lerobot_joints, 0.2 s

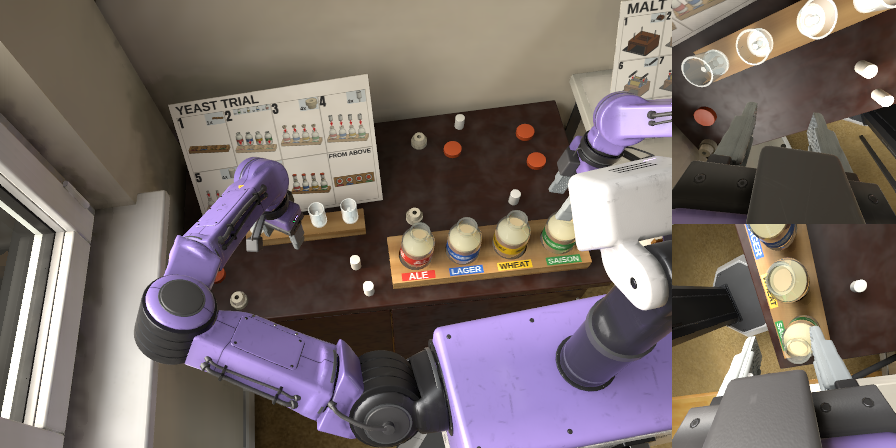R joints 144 45 34 123 -29 -64 -17, 396 -154 205, -11 29 -95, 97 -19 -17, 56. L joints 140 58 20 105 -50 -73 10, 476 376 139, 0 0 -100, -60 -80 0, 58. Torso joints 746. Base. Camera -92 247 1193, 47 2 -88, -17 -98 -11
{"right_j1.pos": 143.6, "right_j2.pos": 45.4, "right_j3.pos": 33.5, "right_j4.pos": 123.4, "right_j5.pos": -29.4, "right_j6.pos": -63.6, "right_j7.pos": -16.7, "right_grip.pos": 59, "left_j1.pos": 140.4, "left_j2.pos": 58.0, "left_j3.pos": 20.0, "left_j4.pos": 105.1, "left_j5.pos": -50.2, "left_j6.pos": -72.7, "left_j7.pos": 9.7, "left_grip.pos": 62, "t1.pos": 746.1, "forward.pos": 0.0, "left.pos": 0.0, "turn_left.pos": 0.0}

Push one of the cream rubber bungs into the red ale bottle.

{"right_j1.pos": 136.1, "right_j2.pos": 50.4, "right_j3.pos": 38.9, "right_j4.pos": 119.4, "right_j5.pos": -18.3, "right_j6.pos": -61.0, "right_j7.pos": -21.0, "right_grip.pos": 59, "left_j1.pos": 147.8, "left_j2.pos": 65.9, "left_j3.pos": 10.8, "left_j4.pos": 103.8, "left_j5.pos": -53.4, "left_j6.pos": -74.1, "left_j7.pos": 17.1, "left_grip.pos": 62, "t1.pos": 745.9, "forward.pos": 0.0, "left.pos": 0.0, "turn_left.pos": 0.0}
